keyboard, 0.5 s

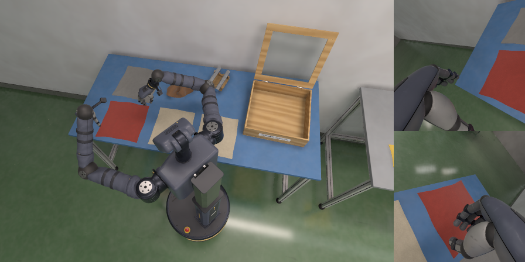R -354 1269 880, 0 100 0, -95 0 -32, 20, tips 15 30 124, 21 64 125, 4 64 125, -12 65 121, -27 67 109. L -608 1130 690, 0 100 0, 69 0 -72, 96, tips 15 12 123, 21 -106 124, 4 -106 125, -13 -107 122, -28 -104 102. Base. Camera 2341, -3 88 47, 100 4 0

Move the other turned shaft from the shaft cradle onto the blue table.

R> d1 w1 L> w1 B 41 -6 -16.0
